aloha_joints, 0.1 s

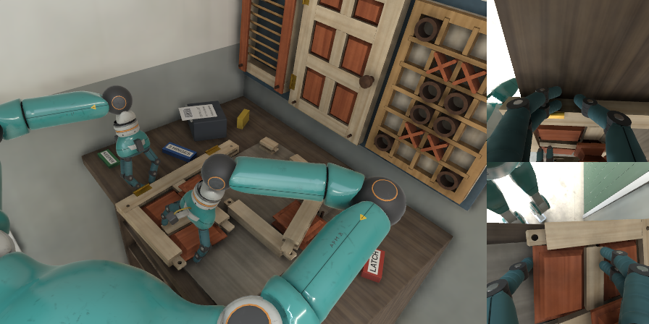R joints 122 64 -74 132 106 -66 38, 348 -16 42, -4 35 -93, 54 79 27, 99, tips 0 -60 145, 12 56 147, -12 56 147. L joints 116 70 -77 96 -61 83 20, 506 152 32, -17 -29 -94, 86 -51 0, 18, tips 0 18 146, 12 -17 147, -12 -17 147. Torso joints 369. Base. Camera -155 -243 742, 75 14 -65, 24 -97 6
[2.022, 1.227, -1.351, 1.672, -1.069, 1.450, 0.346, 0.14, 0.000, 0.018, 0.146, 0.012, -0.017, 0.147, -0.012, -0.017, 0.147, 2.129, 1.111, -1.287, 2.301, 1.842, -1.154, 0.661, 0.79, 0.000, -0.060, 0.145, 0.012, 0.056, 0.147, -0.012, 0.056, 0.147, 0.369, 0.000, 0.000, 0.000]

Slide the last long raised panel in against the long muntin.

[2.021, 1.227, -1.352, 1.672, -1.069, 1.449, 0.346, 0.14, 0.000, 0.018, 0.145, 0.012, -0.018, 0.147, -0.012, -0.017, 0.147, 2.133, 1.079, -1.291, 2.270, 1.830, -1.156, 0.665, 0.67, 0.000, -0.056, 0.146, 0.012, 0.057, 0.147, -0.012, 0.057, 0.147, 0.369, 0.000, 0.000, 0.000]
